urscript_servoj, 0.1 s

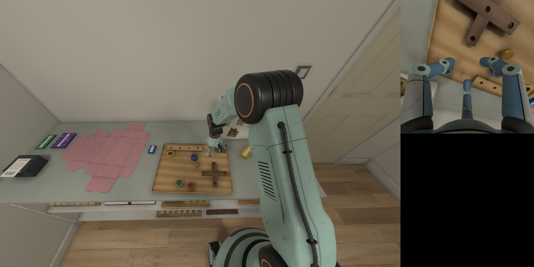R joints -7 39 102 -2 35 -69, 501 61 95, 0 -1 -100, 21 98 -1, 54, tips 0 -35 146, 31 18 146, -30 17 146. Torso joints 315. Base. Head -8 48. Camera 47 200 766, 67 -9 -74, -13 -99 0
servoj([-0.1233, 0.6797, 1.7747, -0.0306, 0.6076, -1.2063])
rq_move(158)
set_thumb([0.000, -0.035, 0.146])
set_index([0.031, 0.018, 0.146])
set_middle([-0.030, 0.017, 0.146])
set_torso([0.315])
set_base([0.000, 0.000, 0.0000])
set_head([-0.1324, 0.8316])

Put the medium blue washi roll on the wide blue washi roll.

servoj([-0.2137, 0.7282, 1.7035, -0.0281, 0.6288, -1.1753])
set_base([0.000, 0.000, -0.0001])
